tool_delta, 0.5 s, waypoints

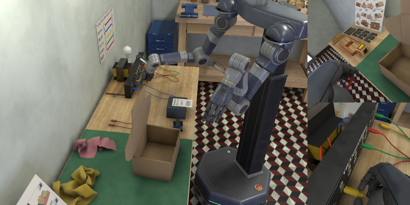R -98 1060 1746, -47 87 -16, 15 26 95, 5, tips 16 33 106, 18 63 108, 7 43 68, -10 42 59, -22 41 53. L 234 783 1043, -19 98 11, 50 0 86, 96, tips 15 12 123, 21 -106 124, 4 -106 125, -13 -107 122, -28 -104 102. Base. Camera 1089, -1 57 82, 100 1 0

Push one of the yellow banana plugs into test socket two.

R500500499500500500495t501504500i501494499m499500506r500498507l501498506 L500500500500500500500 B500500500
